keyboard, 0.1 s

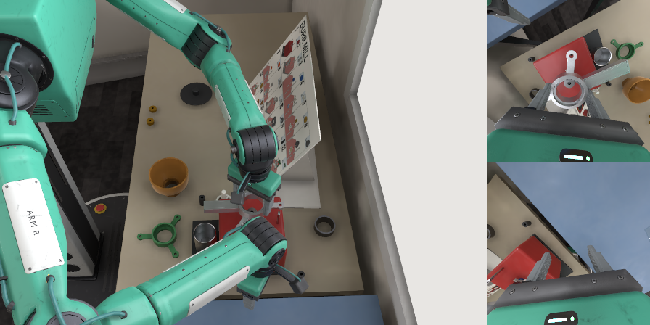R 34 965 395, 0 100 -1, -45 -1 -89, 74. L 25 915 583, -1 100 0, -84 0 55, 68. Base. Camera 1887, 0 79 61, 100 0 0

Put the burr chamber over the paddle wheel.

L> f7 w1 x8
